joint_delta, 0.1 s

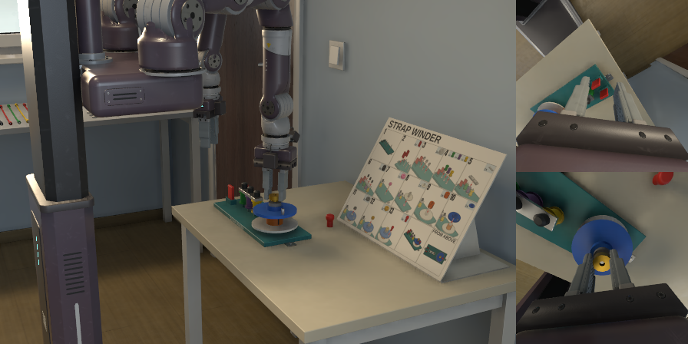R joints -28 75 3 103 89 0 75, 366 -22 89, -1 0 -100, 69 -72 -1, 27. L joints 17 48 25 121 -3 -14 -59, 300 259 170, 0 -1 -100, 70 71 -1, 41. Torso joints 853. Base. Camera -356 -1497 629, 40 87 -28, 91 -42 0

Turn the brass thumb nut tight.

R499514472515498500502512 B500500500
